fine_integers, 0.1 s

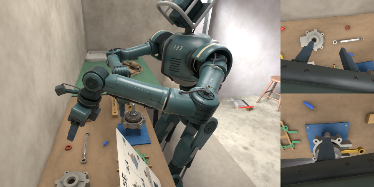R 405 72 127, -1 0 -100, -4 -100 1, 0. L 614 254 221, 35 -22 -91, -53 -85 0, 68. Base. Camera 606 782 598, -34 -83 -44, -93 37 2
40501,7186,12703,31357,-625,-168,0,61444,25402,22086,28441,-8110,6208,6808,0,0,0

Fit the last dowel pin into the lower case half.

40502,7188,12453,31345,-627,-190,45,61431,25421,22081,28440,-8109,6208,6808,6,5,1
